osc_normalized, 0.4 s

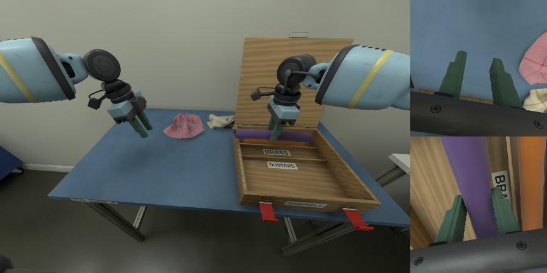R 592 -197 134, -6 -1 -100, 100 1 -6, 31. L 552 240 153, 0 -26 -97, 100 0 0, 30. Base. Head 5 42. Camera 207 7 451, 74 6 -67, 9 -100 0

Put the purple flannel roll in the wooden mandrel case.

[0.038, -0.278, -0.058, 0.000, 0.000, 0.000, 1.00, 0.000, 0.000, 0.000, 0.000, 0.000, 0.000, 0.45, 0.000, 0.000, 0.000, 0.000, 0.000]
